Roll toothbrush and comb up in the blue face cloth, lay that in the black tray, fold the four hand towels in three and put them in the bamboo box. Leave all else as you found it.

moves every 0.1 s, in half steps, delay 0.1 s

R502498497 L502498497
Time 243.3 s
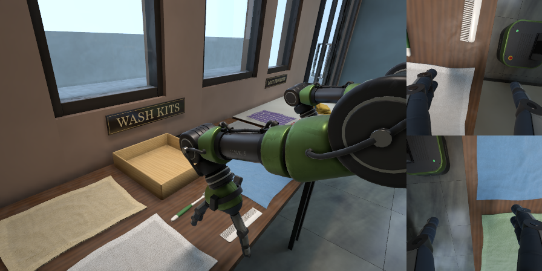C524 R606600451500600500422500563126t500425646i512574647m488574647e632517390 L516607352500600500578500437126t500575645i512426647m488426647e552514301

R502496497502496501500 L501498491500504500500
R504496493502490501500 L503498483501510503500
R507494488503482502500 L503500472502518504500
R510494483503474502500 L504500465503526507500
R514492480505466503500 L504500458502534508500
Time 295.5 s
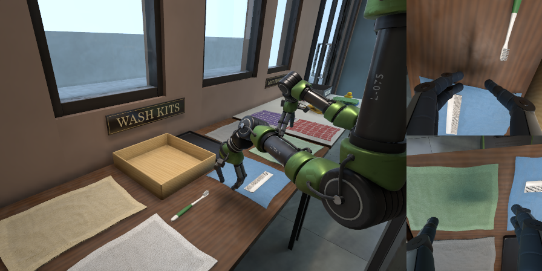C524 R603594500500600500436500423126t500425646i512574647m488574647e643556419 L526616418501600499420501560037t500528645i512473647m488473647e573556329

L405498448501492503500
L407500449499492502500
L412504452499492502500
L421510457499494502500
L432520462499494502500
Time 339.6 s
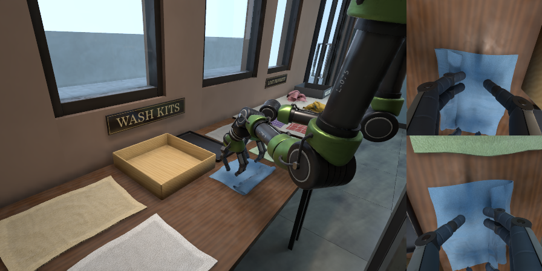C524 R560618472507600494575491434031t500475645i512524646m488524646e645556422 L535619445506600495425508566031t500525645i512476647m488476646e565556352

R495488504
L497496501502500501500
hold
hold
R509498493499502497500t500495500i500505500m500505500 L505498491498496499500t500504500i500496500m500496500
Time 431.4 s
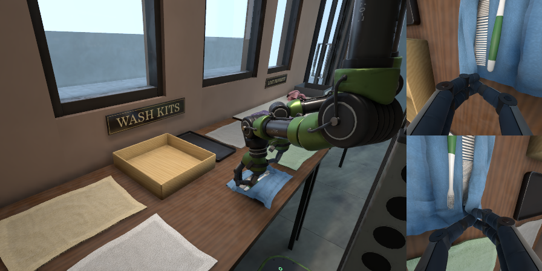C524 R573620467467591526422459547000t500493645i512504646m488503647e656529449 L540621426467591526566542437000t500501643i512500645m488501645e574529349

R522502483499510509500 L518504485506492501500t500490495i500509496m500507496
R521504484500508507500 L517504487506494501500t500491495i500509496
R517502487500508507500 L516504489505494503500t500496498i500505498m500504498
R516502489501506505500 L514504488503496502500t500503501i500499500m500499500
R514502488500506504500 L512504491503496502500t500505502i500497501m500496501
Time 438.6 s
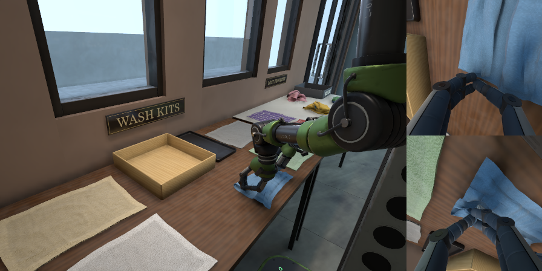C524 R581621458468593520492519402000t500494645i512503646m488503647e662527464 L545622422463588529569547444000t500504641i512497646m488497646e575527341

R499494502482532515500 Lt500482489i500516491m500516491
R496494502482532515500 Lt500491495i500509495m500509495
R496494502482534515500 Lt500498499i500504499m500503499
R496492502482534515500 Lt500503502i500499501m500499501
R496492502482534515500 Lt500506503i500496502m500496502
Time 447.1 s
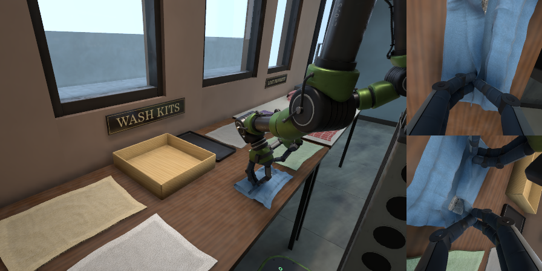C524 R576615462437578503423437512000t500494645i512504646m488503647e673524442 L558624433499600500578501437000t500507645i512495647m488494647e567531369

Lt500495500i500505499m500505500
Lt500494497i500506497m500505498
Lt500483491i500515493m500513494
Lt500474483i500523487m500521488
Lt500472482i500524486m500523487
Lt500474483
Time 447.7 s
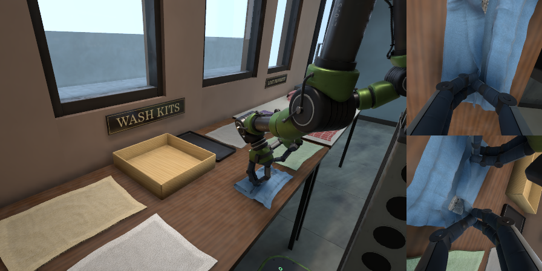C524 R576615462437578503423437512000t500494645i512504646m488503647e673524442 L558624433499600500578501437000t500501644i512500646m488499646e567531369

Lt500477484
Li500520488m500519488
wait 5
R503500499 L502498497502500501500
R505502499 L502498497502500504500
R507502500 L503496495505500508500
R507504500 L506496494508500510500
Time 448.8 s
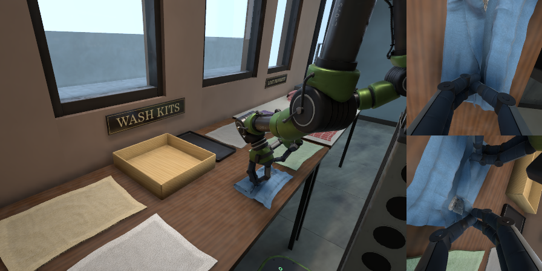C524 R576615462437578503423437512000t500494645i512504646m488503647e673523442 L558624432499600501578502437000t500499642i512502645m488501645e567531368

R509504501 L507496492510500511500
R510504499 L506496490511500513500
R510504499 L505494491512500514500
R510506499 L506494490512500514500m500518489
R512506500 L506496490512500514500
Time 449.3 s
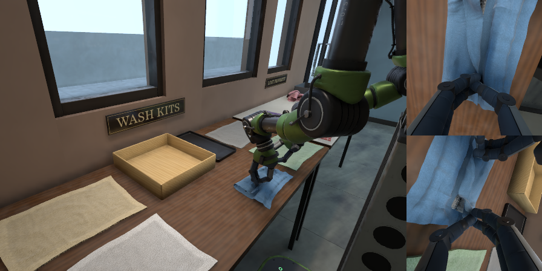C524 R578616462437578503423437512000t500494645i512504646m488503647e674523441 L559623431489599509577514438000t500499642i512502645m488501645e569530359

R513506498 L506496490512500514500
R513506498 L506498490512500514500t500506503i500494502m500495502
R511506497 L508498491513500517500
R511506497 L509500489513500517500
R511506497 L509502489513500517500i500497500
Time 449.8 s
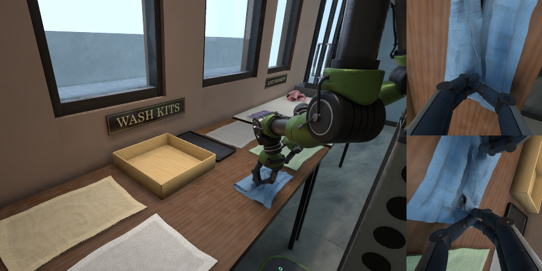C524 R581618462437578503423437512000t500494645i512504646m488503647e675522441 L560623430479596517575527440000t500501644i512499646m488498646e570530352

R511508497 L507502488514500515500
R509508496 L507502488514500515500t500504501
R509506496 L506500490514500515500i500497501m500498500
R508506498 L508502491512500514500t500505501
R508504498 L506500494510500511500i500497501
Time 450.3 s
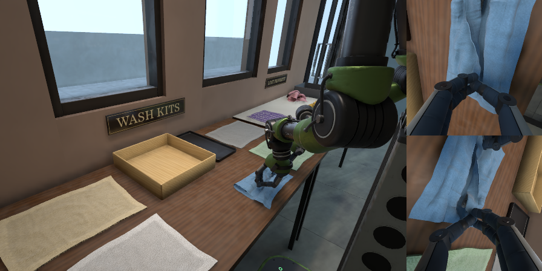C524 R583619461437578503423437512000t500494645i512504646m488503647e676522440 L561623427466590527570544444000t500501643i512498646m488498646e567528344

R508504498 L504502493507500509500t500504501
L502500497
R503502499
Lt500504501
hold
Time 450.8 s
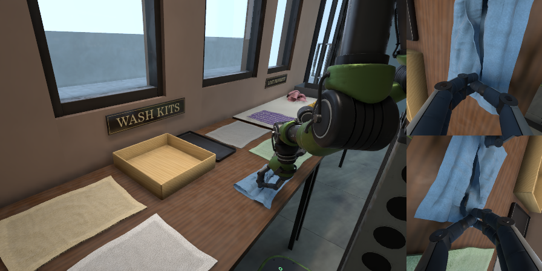C524 R584620461437578503423437512000t500494645i512504646m488503647e677522440 L562623427461587531568549446000t500501642i512498646m488498646e566527342

Li500496501
Rt500528482m500477486 Lt500505501m500497501
R502502497t500518488i500487492m500486491
R505504496t500498497i500505498m500505498 Li500495501
R506504494t500484500i500515500m500518500 Lm500496501
R508504495t500481501i500519501m500521500 Lt500505502
R508502495t500482502i500518502m500519501
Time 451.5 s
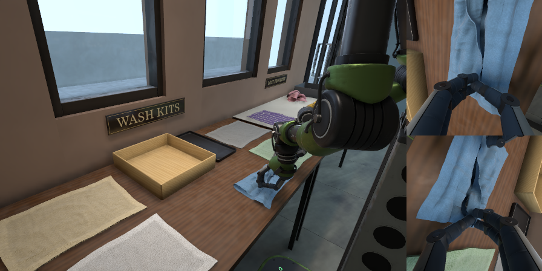C524 R585621460437578503423437512000t500490643i512507645m488507645e677522440 L562623427462587531568549446000t500502641i512499645m488498645e566527342

R509500496t500493501i500509501m500509500 Li500494502
R510496499m500502500 Lm500496502
R512490503m500499500 Lt500506502
R515484506t500501500 Lm500495502
R515480506 Lt500505501i500496502
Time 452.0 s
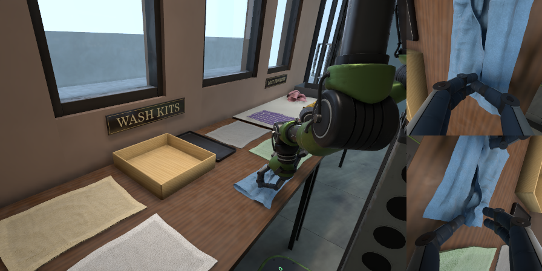C524 R587620460437578503423437512031t500475645i512523647m488523646e679520438 L562623427462587531568549446000t500505642i512495646m488496646e566527342

R514478508 Lt500497498i500503499m500503498
R513478510 Lt500485492i500513494m500513494
R509484508 Lt500475485i500521488m500521488
Lt500509503i500497501m500497501
Li500495502m500496502
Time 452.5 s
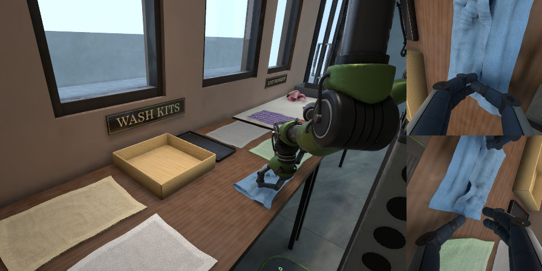C524 R590616462437578503423437512030t500476645i512523647m488523646e680519434 L562623427462587531568549446000t500501639i512498644m488498645e566527342

Lt500513504
hold
Lt500498499i500503499m500503499
R501500498498504499500t500505498i500496499m500497499 L499500497501496498500t500499500i500499500m500498500
R500500496495510497500t500502500i500498500m500498500 L500498496502492497500t500506501i500490500m500489500
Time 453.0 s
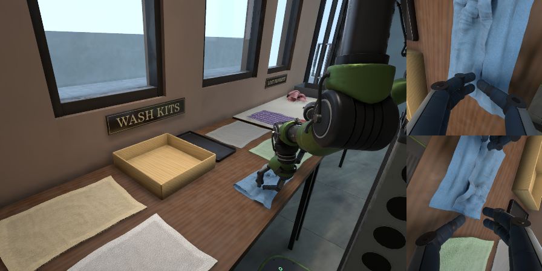C524 R590616462437578503423437512030t500476645i512523647m488523646e681519434 L562623427462587531568549446001t500512643i512494646m488495646e566527342

R501500494490518494500t500506498i500495499m500496499 L500496493502484492500t500513502i500483501m500482501
R501500494486526492500t500511497i500491498m500492498 L501496491503480490500t500512502m500484501
R502500492482532491500t500499501i500501501m500501501 L501496491503474488500
R502500492480534490500i500503501 L502496489504472486500m500496500
R502500492480536490500 L502494489502470485500
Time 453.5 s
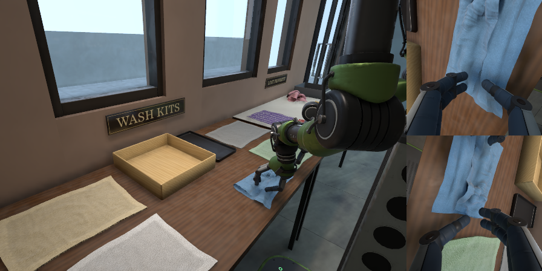C524 R590616461441581505423442528015t500485643i512516645m488517645e680519435 L562622425463589528576546455026t500523645i512479647m488479647e567527340

R502500492481536489500 L500494488502470485500t500499501
R502500492481538489500 L499494490504468486500
R502500492478538489500t500499500 L500496488504468486500t500499500
R502500492478538489500 L502496489504470486500
R501500491478536489500 L500496488504470486500
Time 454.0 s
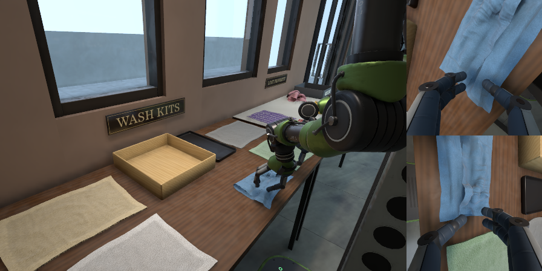C524 R591616460450586509431454557026t500478646i512521647m488521647e677520435 L562621423467592522589537476027t500523646i512478647m488478647e570526337

R502500489480536490500 L499494490504470486500
R501498491480536490500 L500494488502470485500
R502498492480538490500 L500494488502470485500
R501500494478538489500 L500496488504468486500
R502500492478536489500 L500496488504468486500
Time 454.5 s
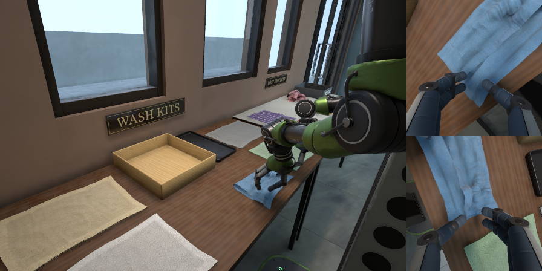C524 R592616458459591508448470580027t500477646i512521647m488522647e675522434 L562620420474595516596527498027t500522645i512478647m488478647e573525335

R502500492480536490500 L500496488504470486500
R502500492480536490500 L500494488505470484500
R504502493480538490500 L502496489504470486500
R502502492483538490500 L502496489501470487500
R502502492487536490500 L502498492500470488500
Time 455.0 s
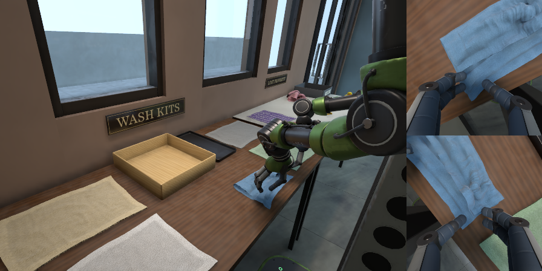C524 R592616456468595503471487595027t500477646i512521647m488522647e672522432 L563619417481597514596516522027t500522645i512478647m488478647e578524332

R502502492489536491500 L502500492499470490500
R504504493492534490500 L502502492500472493500
R502504492493536491500 L502502492500472493500
R502504492495534492500 L502502492500472493500
R502504492495536492500 L502502492499472495500
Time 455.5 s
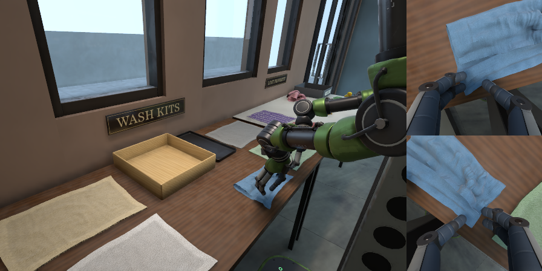C524 R593617454476597503498496600027t500477646i512521647m488522647e672522432 L563620416486598510590509542027t500522645i512478647m488478647e580523331

R502504492493534491500 L502502492497472493500
R501506494493534491500 L504504493497472493500
R501506494493534491500 L504504493498470492500
R503506495493536491500 L502504492500470493500
R502504492494536490500 L503502490500472493500
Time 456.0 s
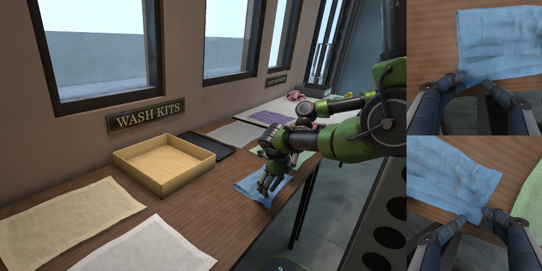C524 R594618453485599504527500596027t500477646i512521647m488522647e674522434 L564620414490599505578505563027t500522645i512478647m488478647e581522329

R502504492494536490500 L502502492499472495500
R502504492495534492500 L502502492497472493500
R503504495495534492500 L502502492497472493500
R501504494495534492500 L502502492498472492500
R501504494493536491500 L502504492500472493500
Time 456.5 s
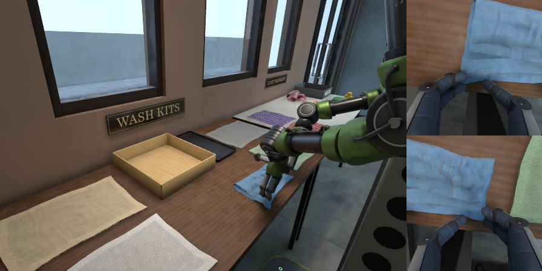C524 R595620451493600503552501586027t500477646i512521647m488522647e677521436 L565621412494600501562502578027t500522645i512478647m488478647e582521327

R501506494493536491500 L502504492500472493500
R503508495495534492500 L502506492499472495500
R503510495495528492500 L503506495499476495500
R502512497498518496500 L502510497498484496500
R499514497499510497500 L501512498
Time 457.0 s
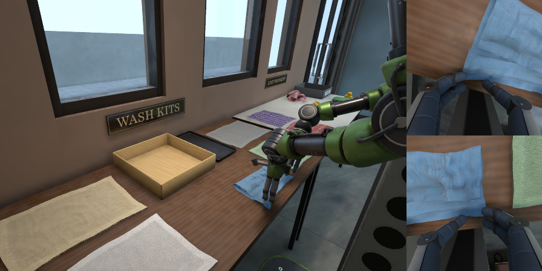C524 R595621450499600500570500571027t500477646i512521647m488522647e677521438 L565622410499600500547500588027t500522645i512478647m488478647e583520326

R500516500 L500514500500498500500
R500518500 L500514500
R500516500 L500512500
R500512500 L500510500
hold
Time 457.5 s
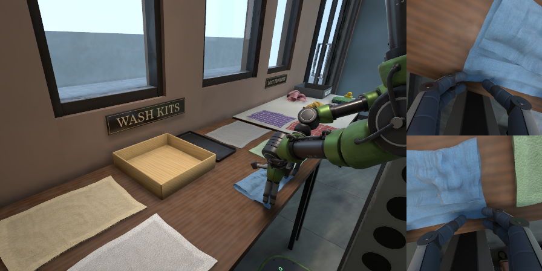C524 R595624450500600500573500568027t500477646i512521647m488522647e676522439 L565625410500600500544500590027t500522645i512478647m488478647e582521327

R500502500
hold
L500500500
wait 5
L499500502
hold
hold
hold
R498502499 L500502504
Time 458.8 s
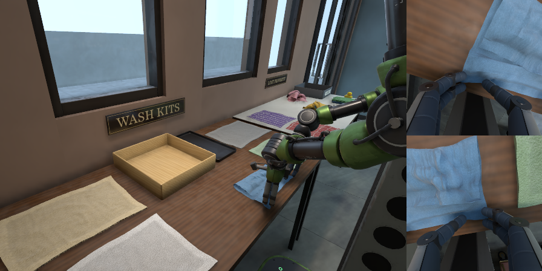C524 R595625450500600500573500568027t500477646i512521647m488522647e676522439 L565626410500600500544500590027t500522645i512478647m488478647e582521328

R498504499 L502502508
R498506499 L503504511
R498508499 L501506510
R498508499499498502500 L500508507
R499508502 L501508503501500498500
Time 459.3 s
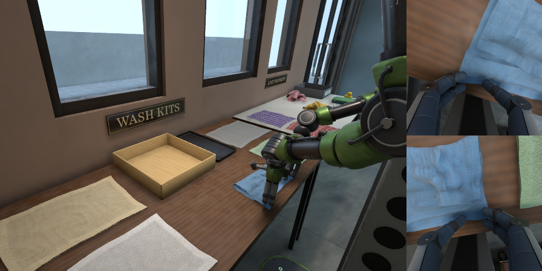C524 R595627449500600500573500568027t500477646i512521647m488522647e675522440 L565626412500600500544500590027t500522645i512478647m488478647e580522329

R499506502 L500506500
hold
hold
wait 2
R500502500 L500502500
R500504500 L500504500
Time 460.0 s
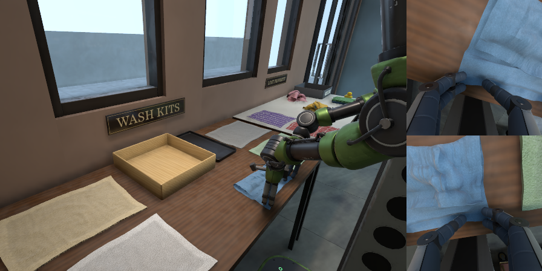C524 R595628450500600500572501569027t500477646i512521647m488522647e675522439 L565627412500600500544500590027t500522645i512478647m488478647e581522330

L500506500
R500504500 L500506500
R500504500 L500506500
R500506500 Li500501500
Lm500501500
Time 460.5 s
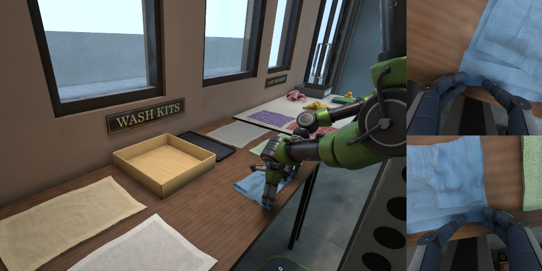C524 R595628450500600500572501569027t500478646i512521647m488522647e674523439 L565628412500600500544500590027t500522645i512478646m488478646e580522330

R500504500 L500504500
hold
Ri500501500
hold
Rm500499500
Lt500500501
Rt500504500i500497500m500496500 Lt500497500i500504500m500504500
R499504497t500505500i500496500m500495500 L502502504t500496500m500505500
R496504495 L504504505t500495500i500504500
R494504494t500505500i500496500m500495500 L503504507t500495500i500504500m500505500
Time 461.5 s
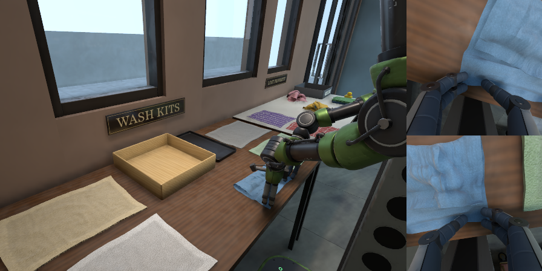C524 R594628449499600500572501569021t500480645i512519646m488518646e674523440 L566628413500600500544500590021t500520645i512481646m488482646e580522330

R494502494t500505500i500496500m500496500 L503504507t500495500i500504500m500504500
R494502494t500504500i500496500m500496500 L505504508t500495500i500504500m500504500
R494504494t500504500i500496500m500496500 L505504508t500495500i500504500m500504500
R494504494t500504500i500496500m500496500 L505504508t500496500i500504500m500504500
R494504494t500504500i500496500m500496500 L503504507t500496500i500504500m500504500
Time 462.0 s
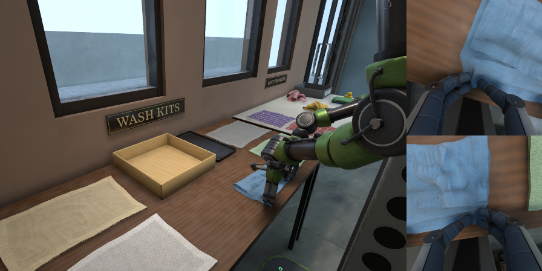C524 R593628448499600500572501569009t500487645i512514646m488512646e674523442 L567628414500600500544500590009t500513645i512487646m488488646e579523331

Rt500504501i500496501m500496501 Lt500496500i500504500m500504500
R499502497t500503501i500496501m500496501 L501504503i500504500m500504500
Rt500504500i500496500m500496500 Lt500496500i500504500m500505500
Rt500505500i500495500m500494500 Lt500496500i500504500m500505500
Rt500506500i500494500m500494500 Lt500498500i500505500m500505500
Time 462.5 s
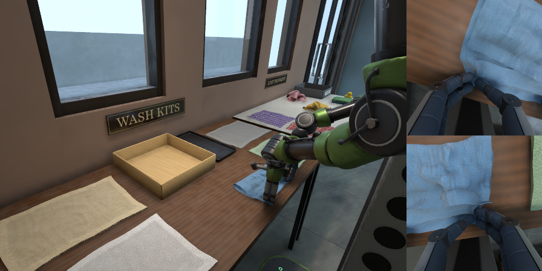C524 R592628447499600500572501569000t500492646i512509647m488508647e674523443 L567628415500600500544500590001t500509645i512491647m488492647e578523331

Rt500501500m500494500 L501504498t500501500i500505500m500505500
Ri500493499m500498499 Li500505500m500505500
Rt500509496i500493497m500492497 Li500505500m500505500
Rt500520490i500486493m500484492 Lt500499500i500501500m500501500
Rt500530483i500479488m500477488 L500504500t500488495i500508496m500508496
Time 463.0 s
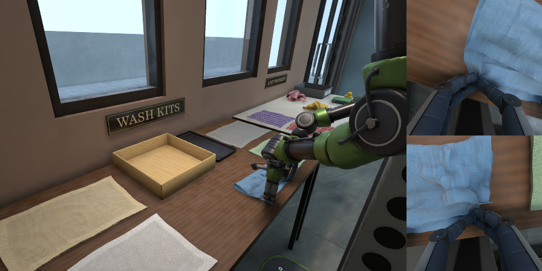C524 R592628447499600500573501569000t500492646i512505648m488506648e674523443 L567628415500600500544500590000t500510646i512496647m488497647e577523331

R503506499t500531480i500477486m500476486 Lt500478488i500515491m500516491
Rm500477487 Lt500471482i500521487m500522486
Li500520488m500522487
Rt500529481 Lt500474484i500519489
hold
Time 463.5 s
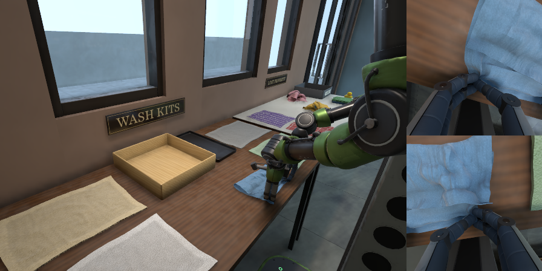C524 R592628447499600500573501569000t500494645i512505647m488504647e674523443 L567628415500600500544500590000t500507644i512498645m488499646e577523331

Lm500520488
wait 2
R502502501 L500498500
R502498501 L500494500
R502492501 L500488500500502500500
R503488499 L500484500
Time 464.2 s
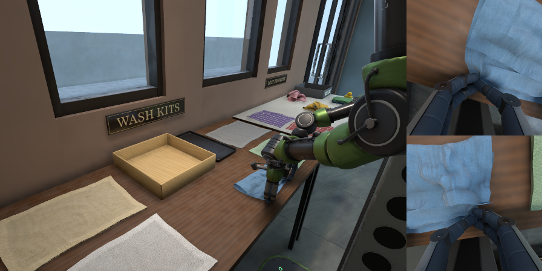C524 R592628447499600500572501569000t500495645i512505647m488504647e674523443 L567628415500600500544500590000t500506644i512498645m488500645e577523331

R501484498501498498500 L499482502499504502500
R501482498 L500482500
R497478501 L499480502499506502500
R499478502500498500500 L497478501
R497478501500496500500 L496476502500506500500
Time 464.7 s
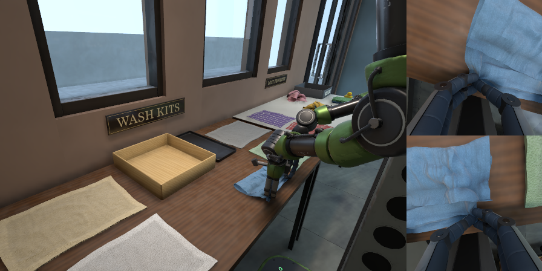C524 R592624447500600500572500570000t500495645i512505647m488504647e676522443 L567624415499600500546500589000t500506644i512498645m488500645e578522329

R499478502 L496478502
R496478502500496500500 L495478504500506500500
R495478504 L492478505m500519489
R494478506500496500500 L492478505498506499500
R494478506 L491478507
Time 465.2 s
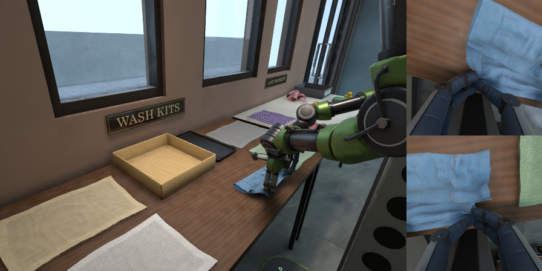C524 R592620448500600500570500571000t500495645i512505647m488504647e677522442 L566619416499600500550500587000t500506644i512498645m488500645e579522329

R494480506501496498500 L491478507500506500500
R492480505501496498500 L491476507500506500500
R492480505500496500500 L491478507500506500500
R492480505500496500500 L490478508500504500500
R491480507500496500500 L490480508500504500500
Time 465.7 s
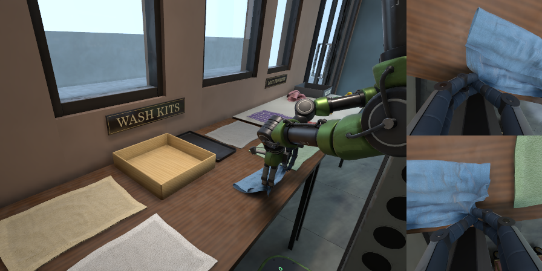C524 R590615449501600500568499573000t500495645i512504647m488504647e677522441 L564614417500600499553501585000t500504643i512498645m488502644e581522329

R493482508500496500500 L490480508500506500500
R490482508500496500500 L489480510
R491484507498496499500 L489482510500506500500
R490484508500496500500 L489482510
R491484507500496500500 L490482508500506500500
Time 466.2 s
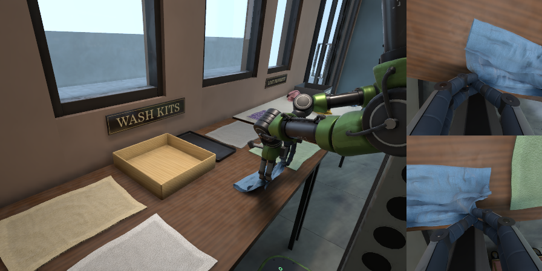C524 R588611450501600500566499575000t500495645i512504647m488504647e676522440 L562610419500600500556500583000t500504643i512498645m488502644e583522331

R491486507500496500500 L490484508
R491486507 L491486507500504500500
R491488507500498500500 L491488507500504500500
R492490505500498500500 L491488507
R495494504
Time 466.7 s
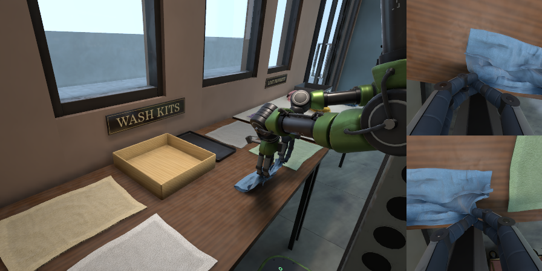C524 R586608452501600500564500577000t500495645i512504647m488504647e674523439 L560607421500600500559500581000t500504643i512498645m488502644e583523333

hold
R500498500 L500498500
hold
hold
hold
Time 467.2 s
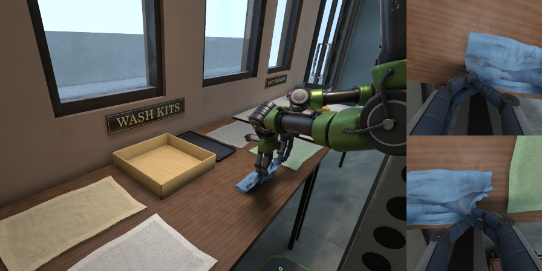C524 R586607452501600500563500577000t500495645i512504647m488504647e673523439 L559605422500600500560500580000t500504643i512498645m488502644e583523333

R500498500 L500498500500502500500
R500496500 L498494499
R499492502 L497490501
R499488502 L497486501
R498486503 L497484501500502500500
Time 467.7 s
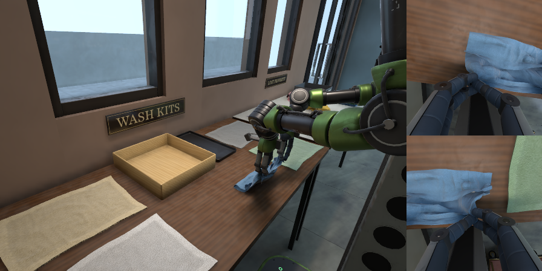C524 R586606452501600500563500577000t500495645i512504647m488504647e674523439 L559605422500600500560500580000t500504643i512498645m488502644e584523333

R498484503500498500500 L496482502
R498484503 L495480501500504500500
R498484503 L495480501
R498484503 L495480501
R498484503 L496482502500502500500
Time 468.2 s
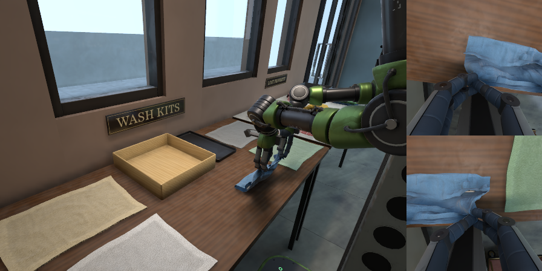C524 R585603453501600500563500578000t500495645i512504647m488504647e674523439 L558601422500600500562500579000t500504643i512498645m488502644e584523334

R496484502 L496482502
R497486501 L496484502500502500500
R497490501 L497486501
R499492502 L497490501500502500500
hold
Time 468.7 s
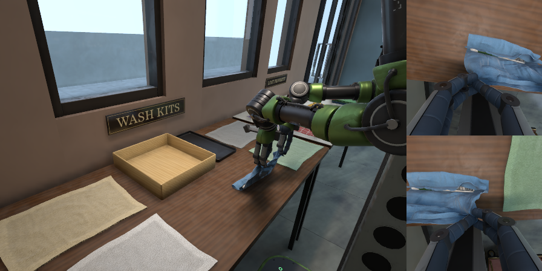C524 R585600454501600500563500578000t500495645i512504647m488504647e673523438 L557597423500600500563500578000t500504643i512498645m488502644e585523334

hold
hold
hold
hold
hold
